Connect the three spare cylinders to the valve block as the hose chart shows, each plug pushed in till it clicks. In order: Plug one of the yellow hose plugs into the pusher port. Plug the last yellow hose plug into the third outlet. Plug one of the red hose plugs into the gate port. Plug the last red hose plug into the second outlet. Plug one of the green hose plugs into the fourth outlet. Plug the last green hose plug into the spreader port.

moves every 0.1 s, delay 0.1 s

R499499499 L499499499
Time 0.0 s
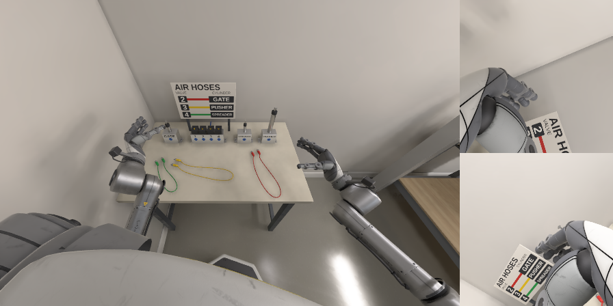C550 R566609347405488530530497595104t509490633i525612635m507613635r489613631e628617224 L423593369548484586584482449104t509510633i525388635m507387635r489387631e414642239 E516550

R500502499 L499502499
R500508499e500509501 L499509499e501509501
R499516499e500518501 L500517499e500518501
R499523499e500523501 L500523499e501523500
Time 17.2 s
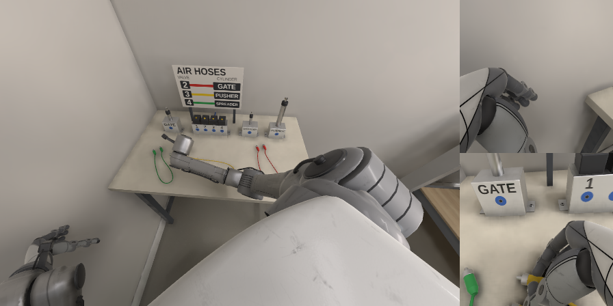C550 R424666395440580504531519593000t518539622i520562622m507547576r489543568e522632323 L376640281512582556598500480104t509510633i525388635m506387635r489387631e432643180 E462551

R501490498t503524489m500500497r500501497
R502481499500501500500t502522490i504480489m500500497r500501497
R504473499500502500500t502517493i503485492m500500497r500501497
R513468499500505500500t501512495i502490495m500500497r500501497e504498505
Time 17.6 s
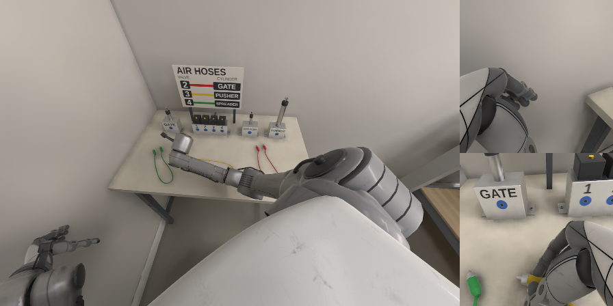C551 R424664394440580504531519593000t518539622i519562623m507548572r489544564e522632323 L376640281512582556598500480104t509510633i525388635m507387635r489387631e432643180 E462551

R525468500500507500500t501515494i502487493m500500497
R536476500500509500500t502517493i503485492m500501498r500501499
R543486500500510500500t502520491i504482490r500502499
R546495500500510499500t502522490i504480488
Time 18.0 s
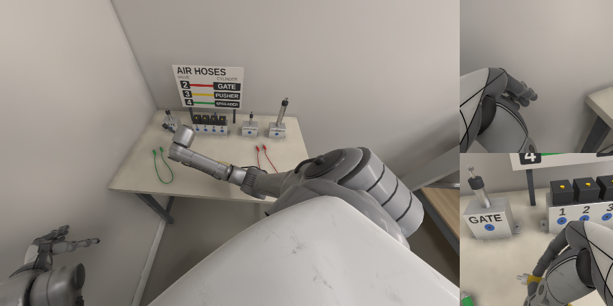C551 R431651394441580509538519590000t518539622i519562623m507548568r489545561e526633324 L376640281512582556598500480104t509510633i525388635m506387635r489387631e432643180 E462551

R547499500500511499500t503524488i504478486e525508491
R547500500500512500500t503524488e524507490
R547500500500512500500t503525488i505477486e522507488
R547501499500512499500t503525488e520506488
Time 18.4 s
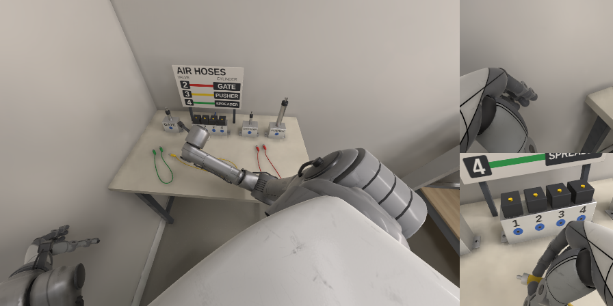C551 R453649395443580520554518582000t518539622i519562623m507548568r489547560e537637319 L376640281512582556598500480104t509510633i525388635m506387635r489387631e432643180 E462551

R547501499500513499500t503525488e519505488
R546500500500514499500t503525488e518505488
R547500500500514499500t503525488e517504488
R546501500500514499500t503525488e516504488
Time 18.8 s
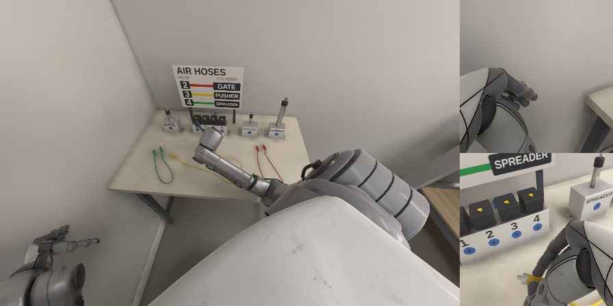C551 R473649395448580530569518570000t518539622i519562623m507548568r489547560e546639313 L376640281512582556598500480104t509510633i525388635m507387635r489387631e432643180 E462551

R547501500500514500500t503525488e516503488
R547500500500514500500t503525488e515503489
R546500499500514499500t503525488e514502490
R546501499499514499500t503525488e513501491
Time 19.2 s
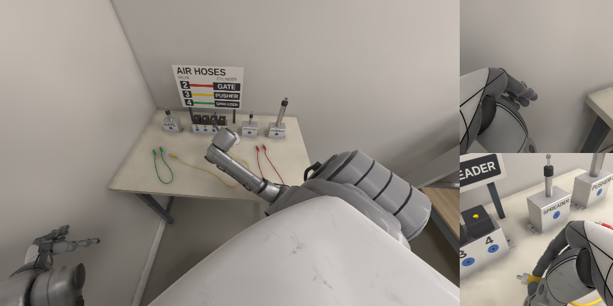C551 R494649396455580540582518555000t518539622i519562623m507548568r489547560e553641307 L376640281512582556598500480104t509510633i525388635m507387635r489387631e431643180 E462551

R546500500500515499500t503525488e513501491
R546500500500514499500t503525488e512501492
R546500500500514499500t503525488e512500492
R546500500500514499500t502525488e512499493
